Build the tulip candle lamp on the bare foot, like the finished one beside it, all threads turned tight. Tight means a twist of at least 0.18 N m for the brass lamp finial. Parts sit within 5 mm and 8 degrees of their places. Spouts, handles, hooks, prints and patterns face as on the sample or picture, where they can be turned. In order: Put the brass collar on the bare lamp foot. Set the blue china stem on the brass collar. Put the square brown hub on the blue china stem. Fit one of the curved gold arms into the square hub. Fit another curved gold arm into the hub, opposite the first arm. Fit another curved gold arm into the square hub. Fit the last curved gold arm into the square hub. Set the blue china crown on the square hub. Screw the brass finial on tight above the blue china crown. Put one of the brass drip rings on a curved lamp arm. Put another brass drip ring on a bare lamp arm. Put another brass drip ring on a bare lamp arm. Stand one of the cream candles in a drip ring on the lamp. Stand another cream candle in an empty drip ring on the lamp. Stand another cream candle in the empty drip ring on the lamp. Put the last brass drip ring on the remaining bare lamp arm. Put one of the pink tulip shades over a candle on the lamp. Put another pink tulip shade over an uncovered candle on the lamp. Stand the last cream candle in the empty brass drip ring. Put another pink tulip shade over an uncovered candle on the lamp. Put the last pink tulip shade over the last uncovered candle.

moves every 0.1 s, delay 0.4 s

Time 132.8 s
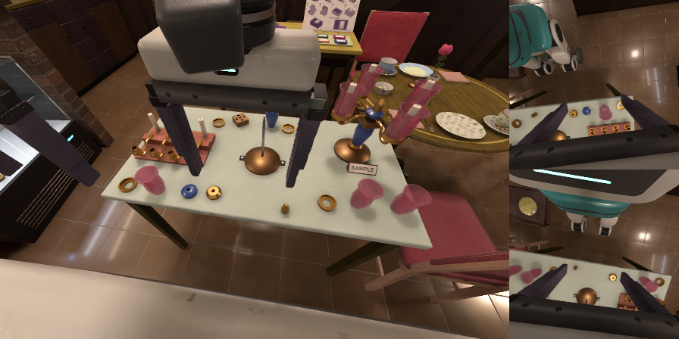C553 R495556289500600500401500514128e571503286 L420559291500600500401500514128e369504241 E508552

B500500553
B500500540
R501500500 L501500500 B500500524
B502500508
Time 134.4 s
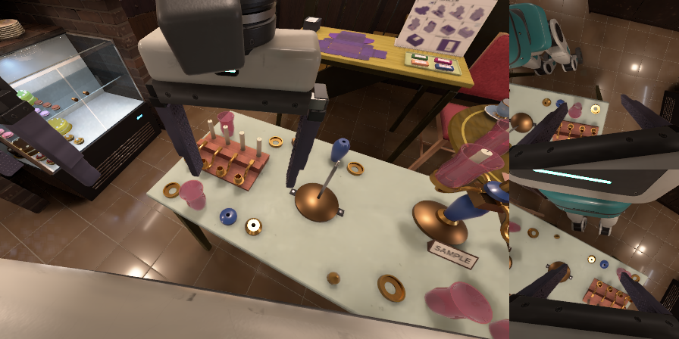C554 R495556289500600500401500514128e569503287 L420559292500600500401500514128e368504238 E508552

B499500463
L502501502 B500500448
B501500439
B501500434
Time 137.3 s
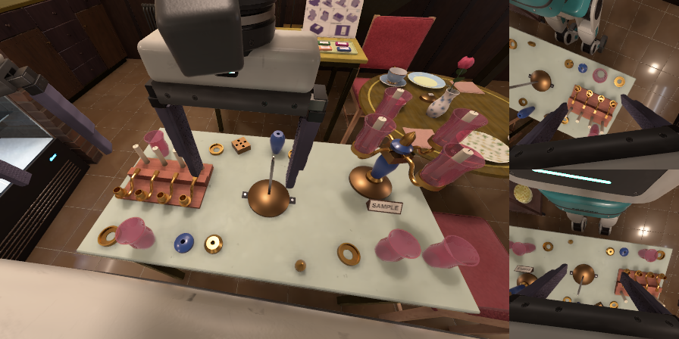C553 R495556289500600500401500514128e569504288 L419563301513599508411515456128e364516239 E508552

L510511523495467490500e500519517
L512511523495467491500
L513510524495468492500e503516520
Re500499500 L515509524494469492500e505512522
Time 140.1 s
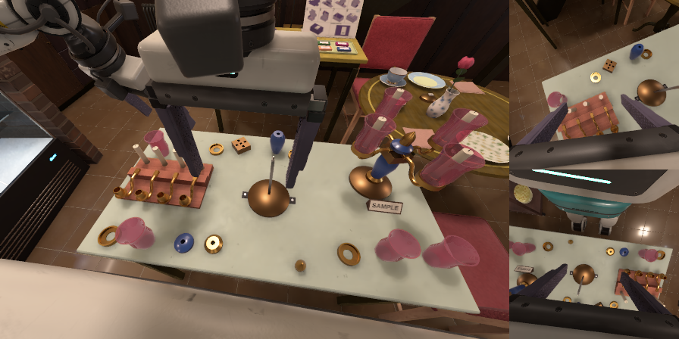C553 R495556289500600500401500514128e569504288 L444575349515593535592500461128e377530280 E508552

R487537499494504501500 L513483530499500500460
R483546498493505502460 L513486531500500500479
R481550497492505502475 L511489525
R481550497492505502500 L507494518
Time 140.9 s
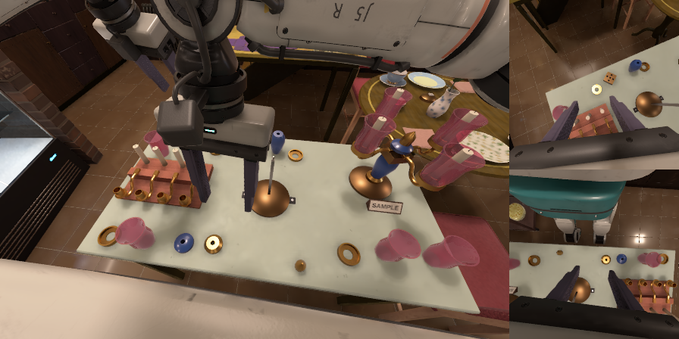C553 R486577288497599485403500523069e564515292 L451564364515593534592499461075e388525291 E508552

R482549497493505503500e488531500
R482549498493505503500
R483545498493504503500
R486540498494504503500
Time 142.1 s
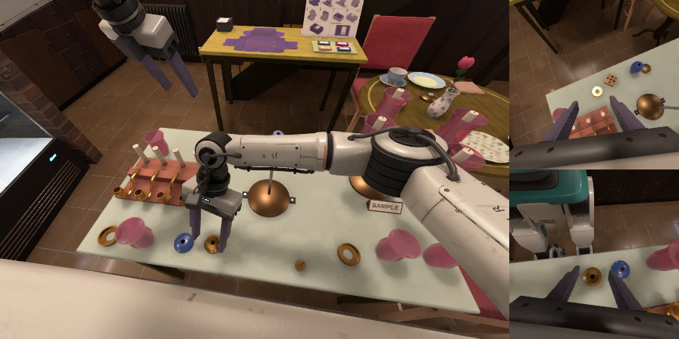C553 R469626285483591461408500539069e552551293 L451565365515593534592500461075e390525293 E508552

E494498
E479494
E466490
E467490
hold
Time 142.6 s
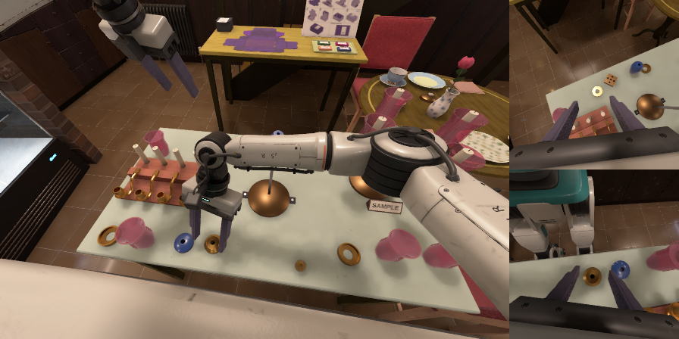C553 R469626285484591461408500539069e552551293 L451565365515593534592500461075e390525293 E508552

hold
hold
hold
hold
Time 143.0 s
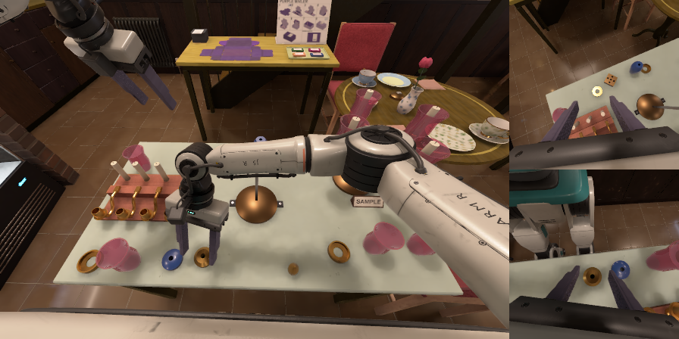C551 R463627280488591460404500527069e544552298 L435566358510593536596500473075e383526278 E501550

hold
R500501500
R500506501
R501512501
R501517500
R501519500
R500515500
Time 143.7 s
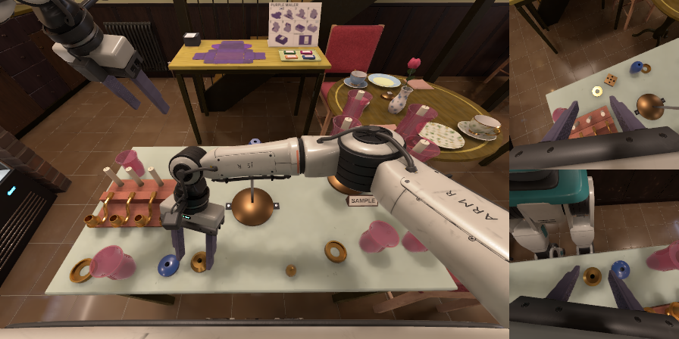C551 R462627279489591459403500525069e543552299 L433566357510593536597500475075e382526276 E500550

R500510500
R500505500
hold
hold
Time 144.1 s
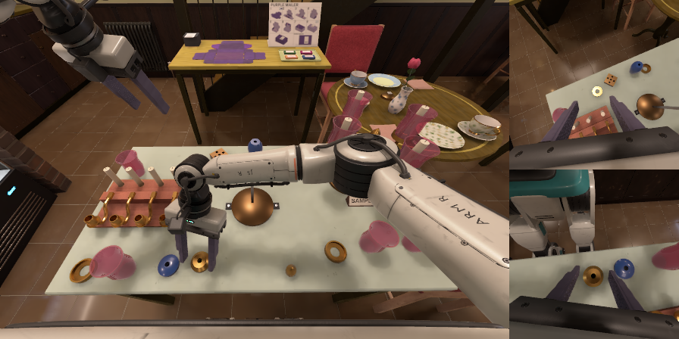C551 R462634280489591459403500525069e542556298 L433566357510593536597500475075e382526276 E500550

R500500500500500500476
hold
hold
hold
hold
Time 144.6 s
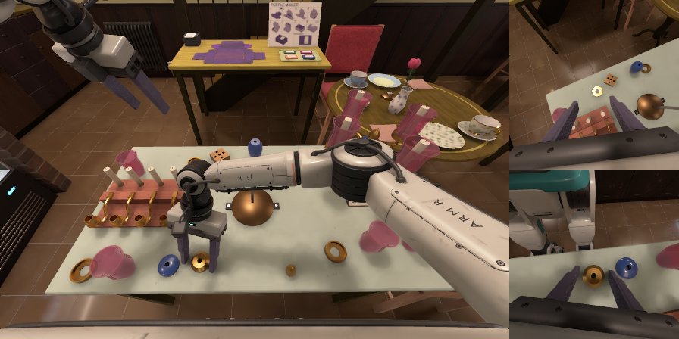C551 R462636280489591459403500525069e542557297 L433566357510593536597500474075e382526276 E500550

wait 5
R500491500
R501482502
R507472508
R513464515
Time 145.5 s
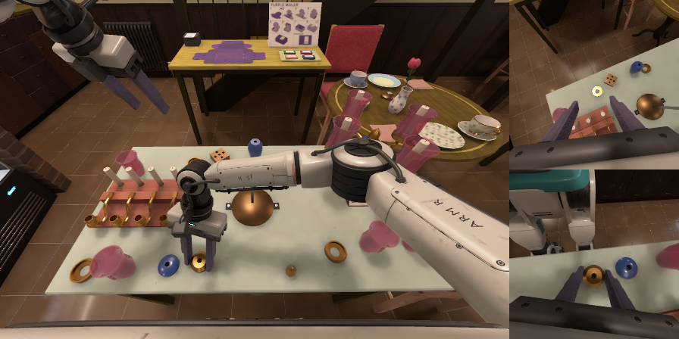C551 R462636280489591459403500525051e542557297 L433566357510593536597500475075e382526276 E500550

R517460521
R519459524
R520459525
R521459525
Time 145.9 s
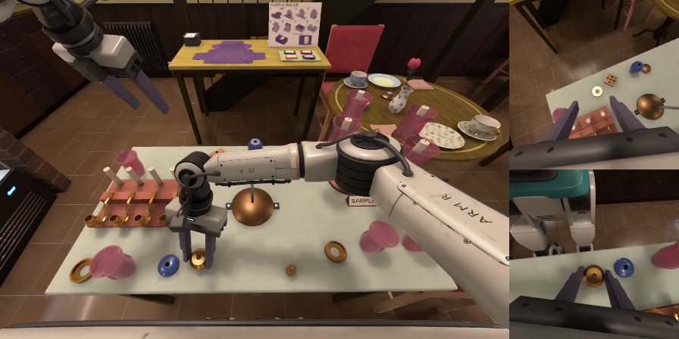C551 R464629281489591460403500525051e544554299 L433566357510593536597500474075e382526276 E500550

R521460525
R521460525
R521460526
R521460527
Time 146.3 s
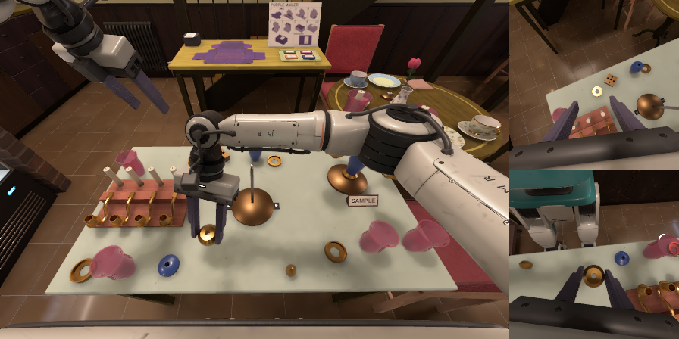C551 R472612291489591459403499525051e552544302 L433566357510593536597500474075e382526276 E500550

R522462527
R523465528
R523473528
R521482526
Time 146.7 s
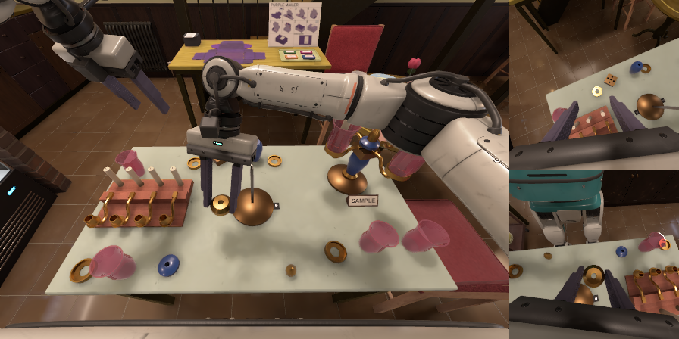C551 R481594302489591459403500525051e558535303 L433566357510593536597500474075e382526276 E500550

R519495523
R516506519
R509512511
R503511504
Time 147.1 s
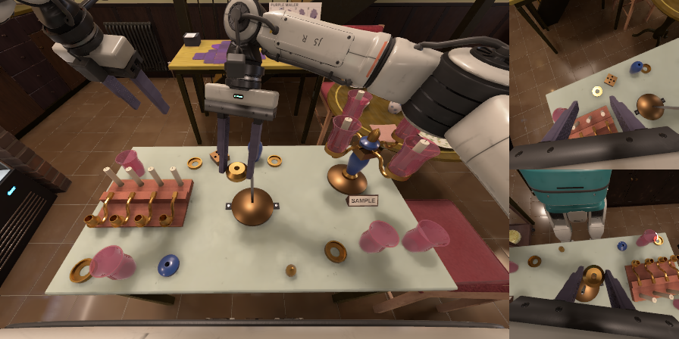C551 R491579315489591459403500525051e561528303 L433566357510593536597500475075e382526276 E500550

R500507501
R500503500
R500501500
hold
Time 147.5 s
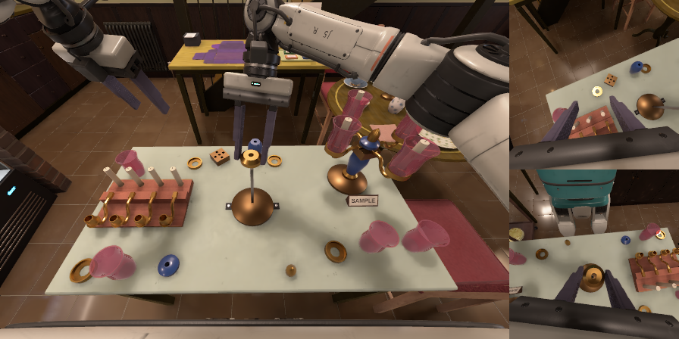C551 R497580322489590459403500525051e562528302 L433566357510593536597500475075e382526276 E500550

hold
hold
R500504500
R500509500
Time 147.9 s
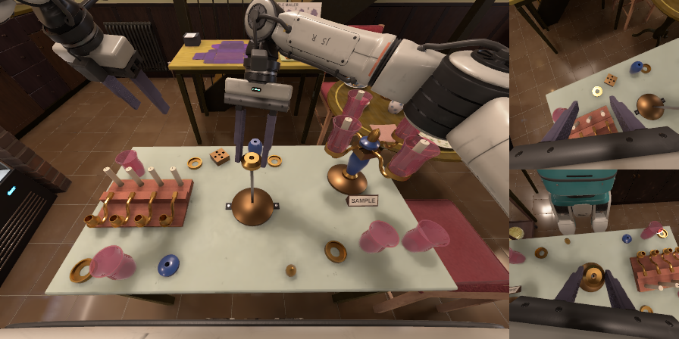C551 R497582323489591459403500525051e562529303 L433566357510593536597500474075e382526276 E500550

R500512500e501502500
R500512500
R500511500
R500514500
R500521500
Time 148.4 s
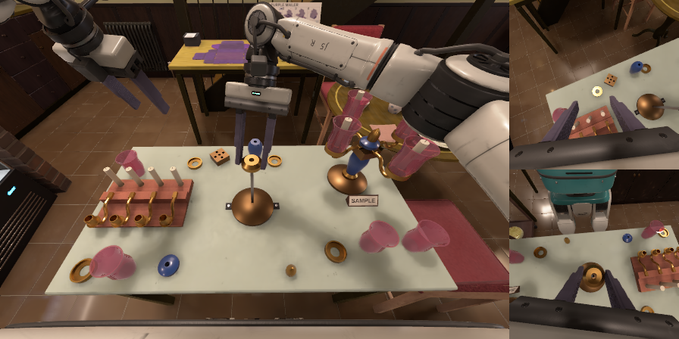C551 R497584323489591459403500525051e562530303 L433566357510593536597500474075e382526276 E500550

R500529500
R501535500
R500537501
R500538501
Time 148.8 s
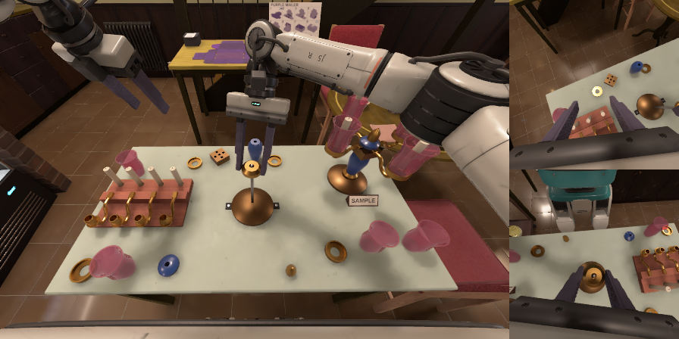C551 R497590323489591459403500525051e563532303 L433566357510593536597500475075e382526276 E500550

R500537500
R500537500
R500537500
R500532500
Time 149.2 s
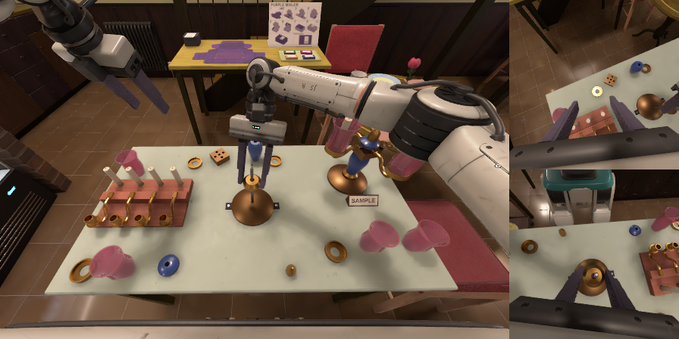C551 R497606323489591459403500525051e563539303 L433566357510593536597500475075e382526276 E500550

R500524500
R500517500
R500511500500500500514
R500505500
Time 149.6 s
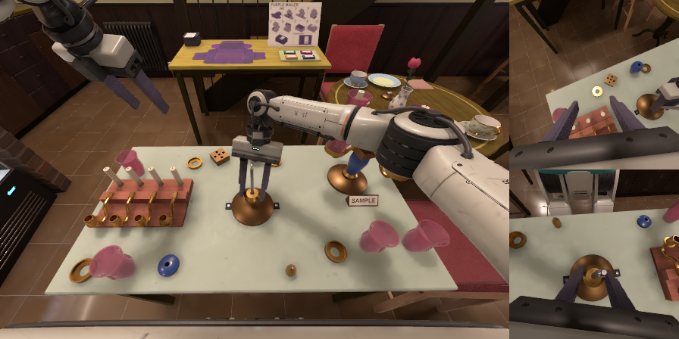C551 R497622323489591459403500525051e561548302 L433566357510593536597500475075e382526276 E500550

hold
R500501500
hold
hold
